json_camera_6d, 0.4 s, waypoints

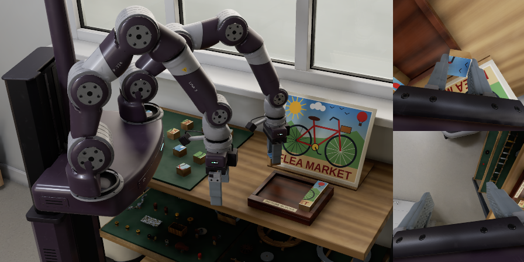R 60 147 1473, 6 88 47, 21 -47 86, 94. L 255 83 1902, 4 88 48, -22 -46 86, 35. Base. Camera 1085, -6 -88 -48
{"right": {"position": [0.060, 0.147, 1.473], "rotation": [-0.977, -0.050, 0.209, 0.207, -0.475, 0.855], "gripper": 0.094}, "left": {"position": [0.255, 0.083, 1.902], "rotation": [-0.976, 0.139, -0.170, -0.215, -0.462, 0.860], "gripper": 0.035}, "base": [0.000, 0.000, 0.000]}

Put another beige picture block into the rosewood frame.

{"right": {"position": [0.060, 0.147, 1.473], "rotation": [-0.977, -0.050, 0.209, 0.207, -0.476, 0.855], "gripper": 0.094}, "left": {"position": [0.334, 0.120, 1.835], "rotation": [-0.910, -0.152, 0.387, 0.412, -0.451, 0.792], "gripper": 0.027}, "base": [0.000, 0.000, 0.000]}
